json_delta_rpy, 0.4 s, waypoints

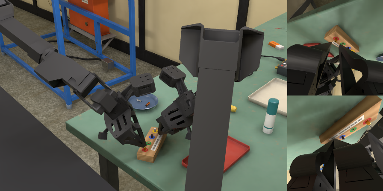R 383 -87 35, -19 63 -75, -98 -10 17, 0. L 311 -100 49, 51 -28 -82, 47 88 -1, 17. Camera -131 -614 582, 56 65 -52, 75 -66 -1

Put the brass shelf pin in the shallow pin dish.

{"right": {"position": {"x": 0.0, "y": 0.0, "z": -0.4}, "rotation": {"roll": 0.0, "pitch": 0.1, "yaw": -0.1}}, "left": {"position": {"x": 1.2, "y": -3.0, "z": -4.7}, "rotation": {"roll": -0.2, "pitch": -0.1, "yaw": 0.1}}}
